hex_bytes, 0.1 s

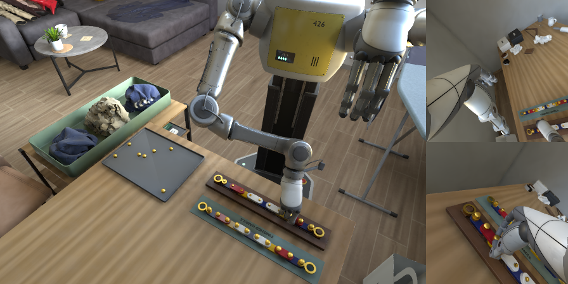R 257 824 466, 0 100 0, -23 0 -97, 2, tips 18 39 122, 18 67 123, 7 48 68, -11 47 61. L 254 281 411, 0 100 0, 37 0 93, 104, tips 9 10 133, 25 -112 135, 6 -113 135, -11 -113 131. Base. Camera 863, -1 71 71, 100 1 0

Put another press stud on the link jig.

800800800800800800FE78007E680780081A807800800800800800800800800800800800800000800800800800800800800800800800800800800800800
